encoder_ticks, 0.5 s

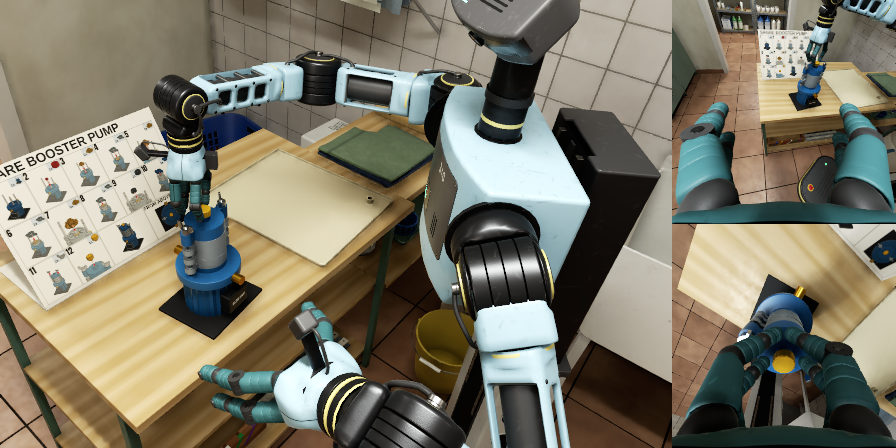R joints 86 24 -79 76 -96 98 -40, 545 -106 1035, 0 -1 -100, 2 -100 1, 0, tips 19 -8 131, 19 9 131, -19 25 131, -19 -24 131. L joints -20 40 66 132 -65 92 -116, 339 335 1182, 59 -68 -43, -73 -68 8, 112, tips 19 66 131, 19 -66 131, -19 -66 131, -19 66 131. Torso joints 743. Base. Camera 287 711 1670, -1 -78 -62, -100 -4 8
3026,2322,1145,2910,954,3163,1589,0,19,-8,131,19,9,131,-19,25,131,-19,-24,131,1819,2503,2796,3555,1304,3092,727,112,19,66,131,19,-66,131,-19,-66,131,-19,66,131,743,0,0,2048

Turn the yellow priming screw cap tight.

3025,2324,1145,2912,954,3162,1589,12,19,-14,131,19,15,131,-19,9,130,-19,-8,129,1819,2503,2796,3555,1303,3091,728,112,19,66,131,19,-66,131,-19,-66,131,-19,66,131,743,0,0,2048
